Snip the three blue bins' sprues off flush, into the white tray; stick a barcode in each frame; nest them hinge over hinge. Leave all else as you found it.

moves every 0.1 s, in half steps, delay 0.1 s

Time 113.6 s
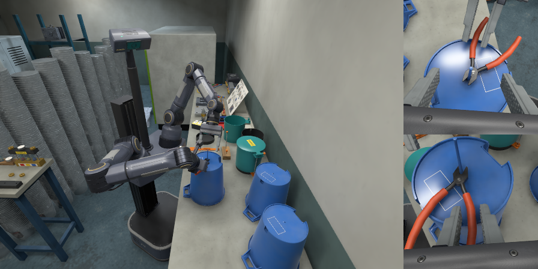C532 R505662433533573559589498453024e410629380 L511651451483576438403500526080e490577554

R487478500502506499540
R476484497502514499540
R467490495504520499540
R463496494504522499540e434480509
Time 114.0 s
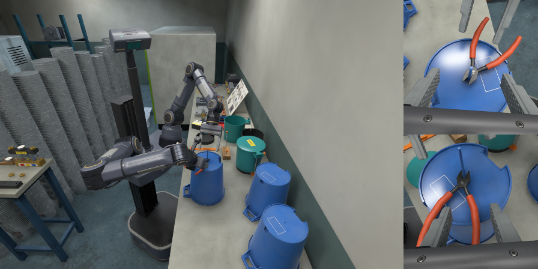C532 R502658432537573557585498447063e402626381 L511651451483576438403500526080e490577554

R461498495504524499540
R463498494504524499527
R470500497504518499500
R479504498504512499500
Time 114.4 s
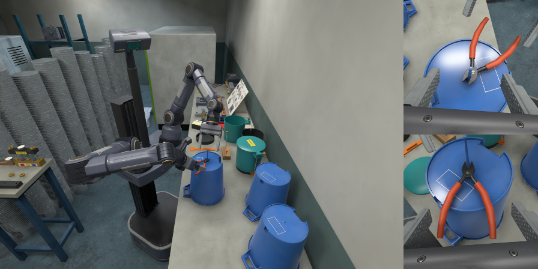C532 R494658430548571552574499433110e388622384 L511651451483576438403500526080e490578554

R489512499502506499500
R494522502
R499528502
R499530502
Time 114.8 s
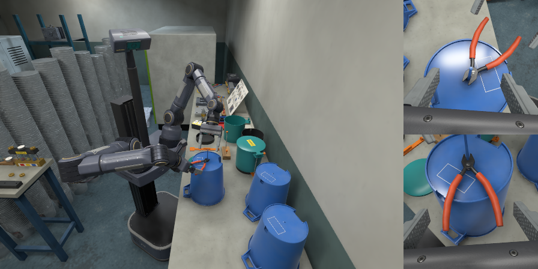C532 R492661430550570551572500430110e385623384 L511651451483576438403500526080e490578554

R499522502
hold
R499502502
hold
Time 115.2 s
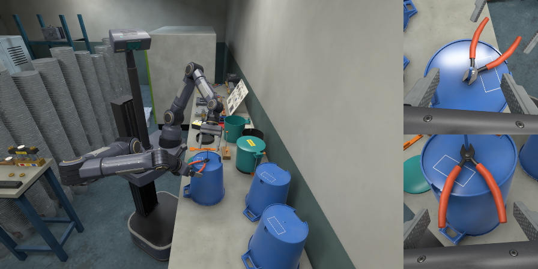C532 R492665430550570551572500430110e386625383 L511651451483576438403500526080e490578554

hold
R498498501 L498502499500500500470
L497506497500500500460
R500498500 L498510494500500500460
